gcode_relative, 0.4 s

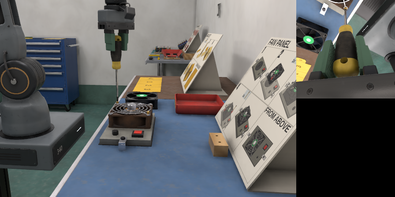R 337 55 235, -2 1 -100, -74 -68 0, 31. Base. Camera 503 -768 288, -8 97 -25, 100 9 1

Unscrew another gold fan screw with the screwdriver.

G91 G1 X-0.1 Y0.1 Z-4.8 A0.0 B0.0 C0.0 S21.7
